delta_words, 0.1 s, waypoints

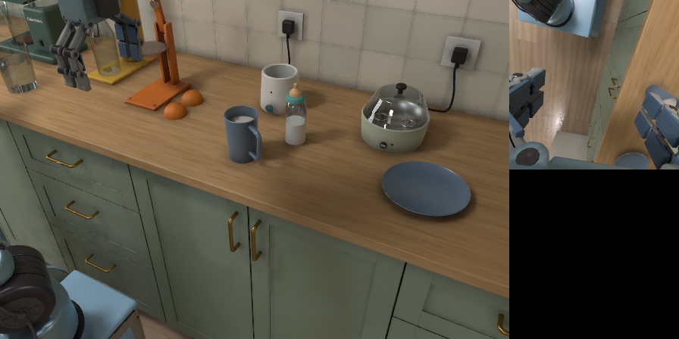R -268 342 737, 0 100 0, 48 0 88, 120. Camera 673, -2 61 79, 100 2 0

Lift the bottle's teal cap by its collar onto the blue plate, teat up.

R close 19
